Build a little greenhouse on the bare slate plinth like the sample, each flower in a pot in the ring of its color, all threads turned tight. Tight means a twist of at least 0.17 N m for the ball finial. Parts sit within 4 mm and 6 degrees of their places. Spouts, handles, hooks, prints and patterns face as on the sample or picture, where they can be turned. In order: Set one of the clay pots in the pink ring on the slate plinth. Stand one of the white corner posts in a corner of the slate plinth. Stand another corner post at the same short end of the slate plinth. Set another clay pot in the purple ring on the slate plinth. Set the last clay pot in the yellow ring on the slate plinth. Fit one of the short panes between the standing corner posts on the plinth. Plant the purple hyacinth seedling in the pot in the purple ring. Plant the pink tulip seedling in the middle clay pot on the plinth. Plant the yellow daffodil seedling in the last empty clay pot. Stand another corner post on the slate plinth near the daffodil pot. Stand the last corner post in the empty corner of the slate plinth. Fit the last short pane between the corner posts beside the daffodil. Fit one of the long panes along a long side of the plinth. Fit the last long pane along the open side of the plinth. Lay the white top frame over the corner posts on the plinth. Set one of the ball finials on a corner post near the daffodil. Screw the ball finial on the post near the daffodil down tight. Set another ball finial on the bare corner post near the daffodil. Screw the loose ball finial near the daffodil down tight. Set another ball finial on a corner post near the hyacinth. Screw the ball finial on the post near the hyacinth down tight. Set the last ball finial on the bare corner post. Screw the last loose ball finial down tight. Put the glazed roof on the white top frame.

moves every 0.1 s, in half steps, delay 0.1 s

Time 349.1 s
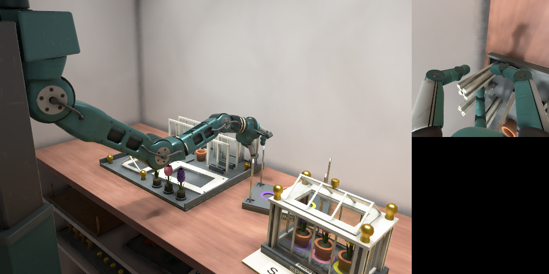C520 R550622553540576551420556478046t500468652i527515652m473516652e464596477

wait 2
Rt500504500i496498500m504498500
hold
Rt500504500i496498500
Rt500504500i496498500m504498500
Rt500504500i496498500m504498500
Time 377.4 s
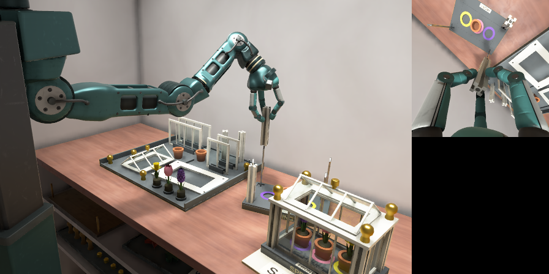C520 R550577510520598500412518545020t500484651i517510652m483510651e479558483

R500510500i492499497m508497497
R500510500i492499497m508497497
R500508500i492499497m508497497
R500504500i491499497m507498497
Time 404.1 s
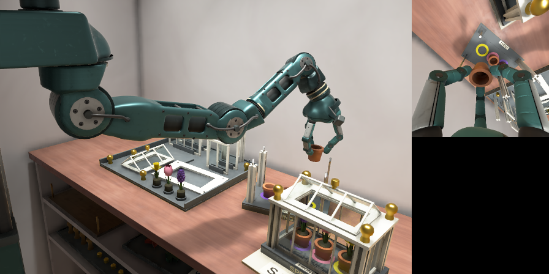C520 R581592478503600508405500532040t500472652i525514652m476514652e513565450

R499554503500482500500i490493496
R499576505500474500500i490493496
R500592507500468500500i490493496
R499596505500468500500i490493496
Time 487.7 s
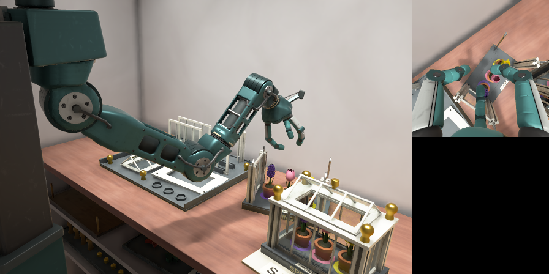C520 R567594502549586511478524405046t500469652i527516652m473516652e493593453

R452504606490470480500
R452506606492470479500
R451508605492470479500
R451510605492470479500
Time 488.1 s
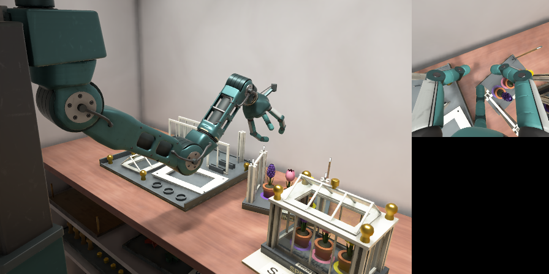C520 R557595524558580516502519402046t500469652i527516652m473516652e485593463

R451510605493470481500
R453510604493470481500
R455510600493472481500
R457508592493474481500
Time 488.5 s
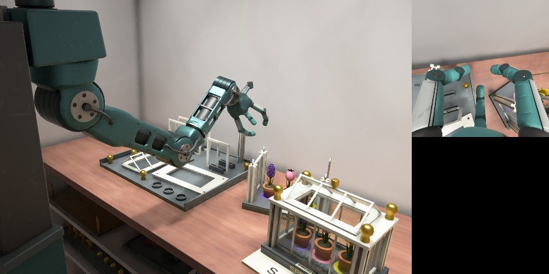C520 R547597547565572525525510404046t500469652i527516652m473516652e478591471

R464508576493478485500
R471504560495482489500
R481504542498488492500
R490502525500492496500
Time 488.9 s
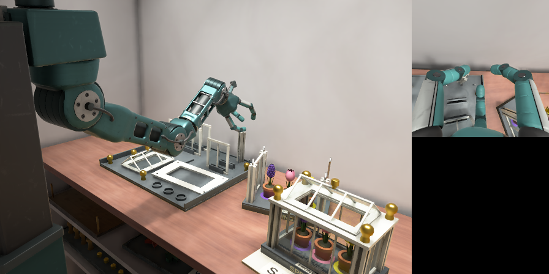C520 R539598564568566532541502409046t500469652i527516652m473516652e474586478

R496502512
R498500504500498500500
hold
hold
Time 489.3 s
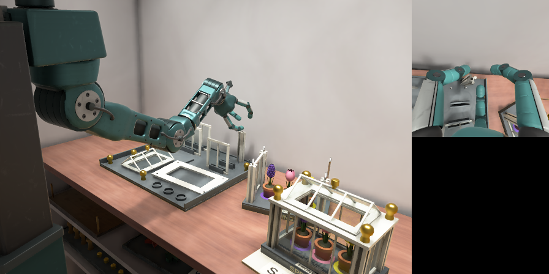C520 R538599567568564534545500410046t500469652i527516652m473516652e473585480

hold
R502510499
R502522499500502500500
R502542499
R500556500
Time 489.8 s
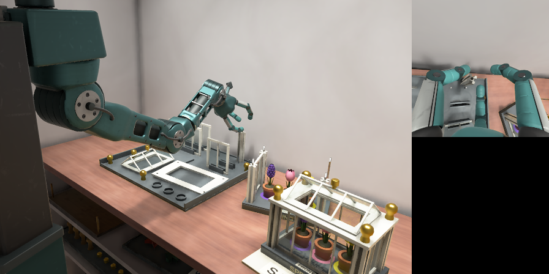C520 R538600567568564534544500410046t500469652i527516652m473516652e473585479

R499568498
R499566498
R499560498
R498548501
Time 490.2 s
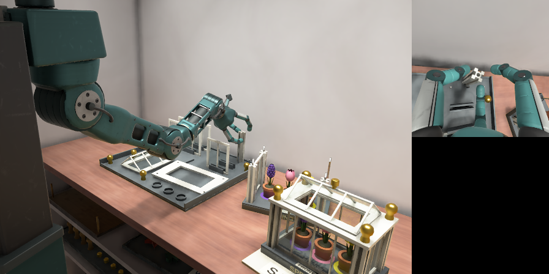C520 R538613567569565533544500410046t500469652i527516652m473516652e472590477

R498536501
R500522500
R500510500
hold
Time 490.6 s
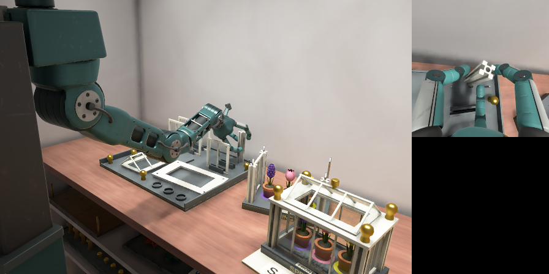C520 R538621567569564534544500410046t500469652i527516652m473516652e471591476

hold
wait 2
Rt500505500i496498500m504498500
hold
Rt500505500i496498500m504498500
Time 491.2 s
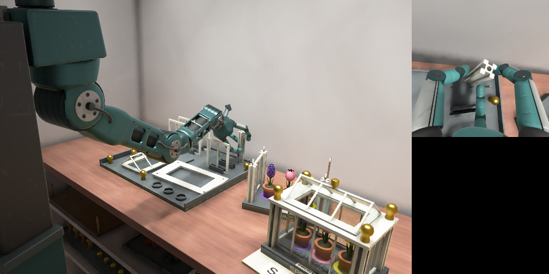C520 R538622567569564534544500410042t500471652i525515652m474515652e471592476

Rt500505500i496497500m504497500
Rt500505500i496498500m504498500
Rt500505500i496497500m504497500
Rt500501500i495497500m504497500
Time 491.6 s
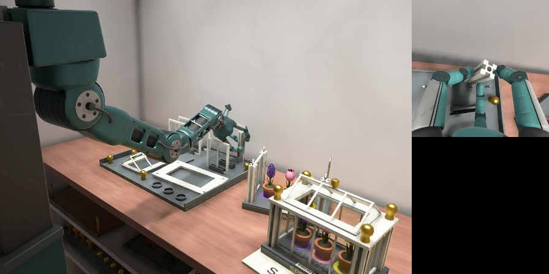C520 R538622567569564534544500410032t500477653i521512653m478512653e471592476

Rt500502499i497498499m503498499
Rt500506497i494496496m507496496
Ri496498497m504497497
R502492499t500506498i497498499m503498499
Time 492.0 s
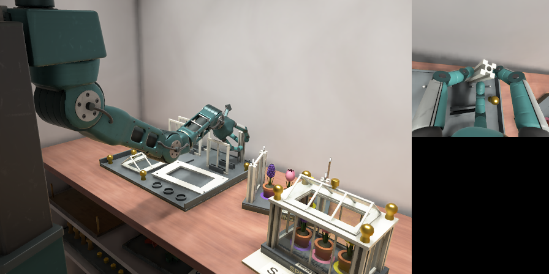C520 R538622567569564534544500410027t500477652i518510651m481511652e471592476

R503480498i499499500
R506460491500504500500i499498500
R511440484498506501500i498498499m502497499
R525432468498512501500
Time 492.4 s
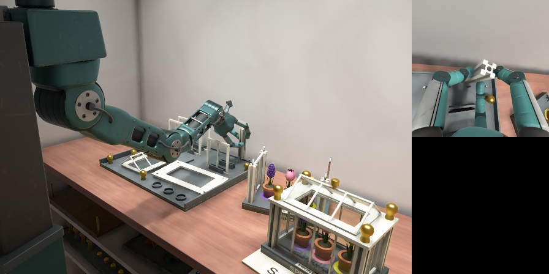C520 R539616566569565533542500409027t500477652i518510652m481511652e471591476

R542436446499518503500i498498499m502497499
R556448426499524503500i498498499m502497499
R561454419499528503500i499497499m502497499
R562460418499528503500i499497499m502497499
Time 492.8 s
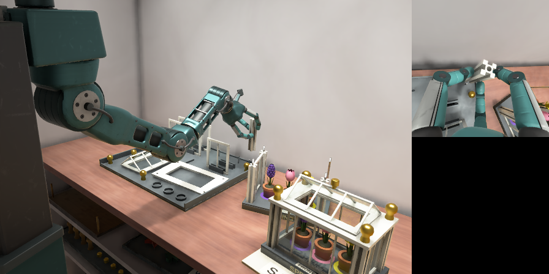C520 R548604553572566523530500405027t500477652i518510652m481511652e475590475

R563460419499528503500i499497499m502497499
R564460417499528503500i499497499m501497499
R564460417499528503500i499497499m501496499
R562460418499528503500i499497499m501496499
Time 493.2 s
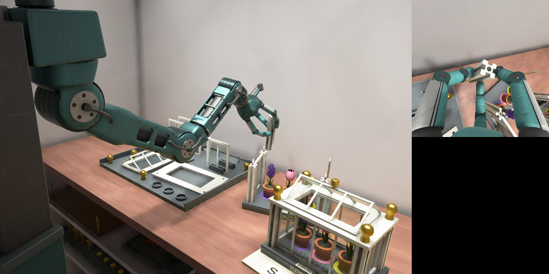C520 R561595536573568508510501401027t500477652i518510652m481511652e481588471

R563460419499528503500i500497500m501496499
R563460419499528503500i500497500m501496499
R562462418499528503500i500497499m501496499
R564460417499528503500i499497499m501496499
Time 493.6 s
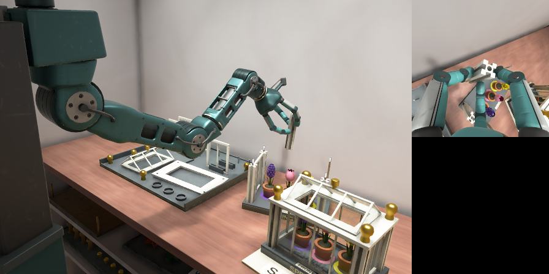C520 R575587518572569493490501401027t500477652i518511652m481511652e489583467

R564460417499528503500i499497499m501496499
R562462420499526503500i499497499m501496499
R558466425499524503500i500497499m501496499
R551476434498522501500i500497499m501496499
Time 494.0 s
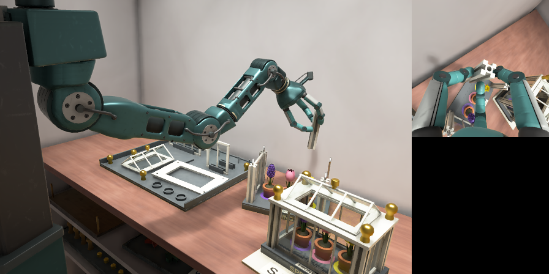C520 R588579500567571479471500404027t500477652i518510652m481511652e497574463

R542492446498518501500i500497500m501496499
R530502461500514500500i499497500m501496499
R519506474500510500500i499497500m501496499
R509506488t500506498i499497499m501496499
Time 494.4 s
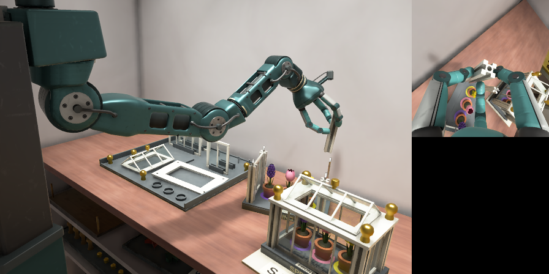C520 R596578489563572471459499409027t500477652i518511652m481511652e502568460

R502504496i499497499m501496499
Ri499497499m501496499
Ri500497499m501496499
Ri500497499m501496499
Ri499497499m501497499
Ri499497499m501497499
Ri499497499m501497499
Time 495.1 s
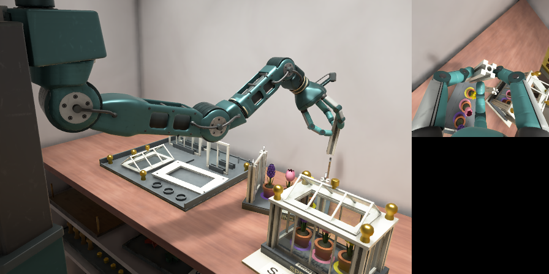C520 R596579488563572470458499409027t500477653i518510652m481511652e503567459

Ri499497499m501496499
R502500499500504500500i500497499m501496499
R503504498500514500500i500497500m501496499
R503506498500518500500i500497500m501496499
R502508499500516500500i499497500m501497499
R502508499500510500500i499497499m501497499
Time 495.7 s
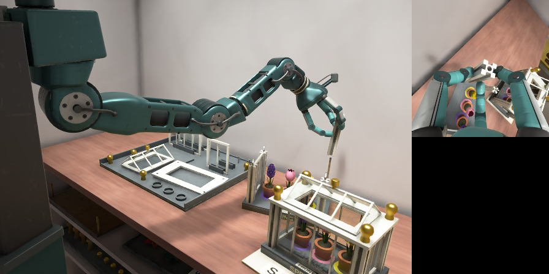C520 R597579488560572465451499413027t500477653i518511652m481511652e503565460

R499506498i499497499m501497499
R499508498i499497499m501497499
R499510498i499497499m501497499
R500510500i499497499m501497499
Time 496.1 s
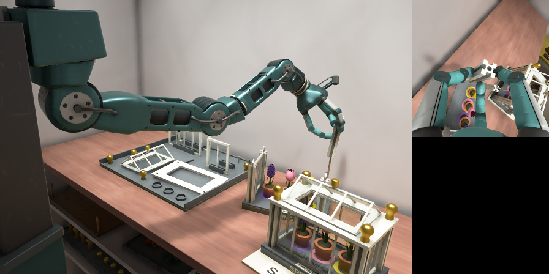C520 R597581488559572463447499415027t500477653i518510652m481511652e502564461

R500508500i500497499m501496499
R500506500i500497499m501496499
Ri499497499m501497499
Ri499497499m501497499
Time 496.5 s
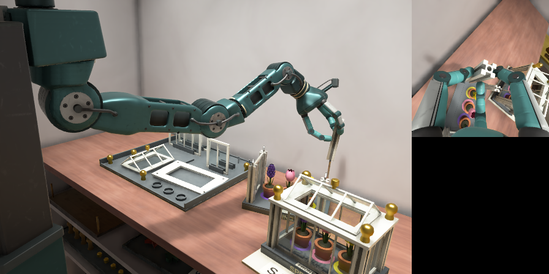C520 R597583488559572463447499415027t500477653i518510652m481511652e502566461

Ri499497499m501497499
Ri499497499m501497499
R500500500i500497499m501496499
Ri500497499m501496499
Ri500497500m501496499
Ri499497500m501497499
R498502501499500498500i499497500m501497499
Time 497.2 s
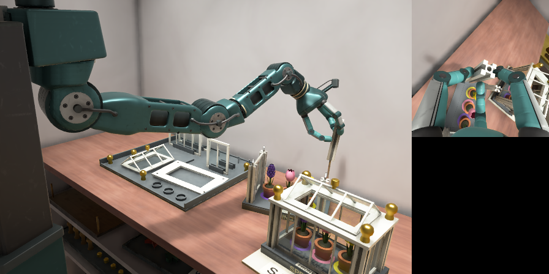C520 R597583488559572463447499415027t500477653i518511652m481511652e502566461

R495508503497500495500i499497499m501497499
R493522504496500493500i499497499m501497499
R493538504497500490500i499497499m501497499
R495554503498500492500i499497499m501496499
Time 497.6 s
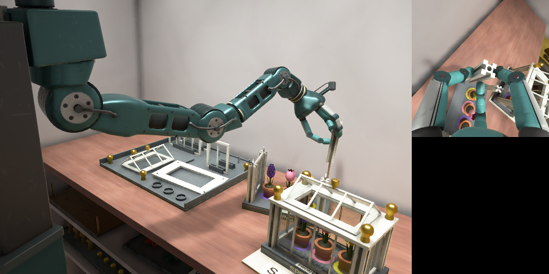C520 R596586488561569461447499415027t500477653i518510652m481511652e501569461

R497570502i499497499m501496499
R498578501i499497499m501497499
R500582500i500497499m501497499
R500578500i500497499m501497499
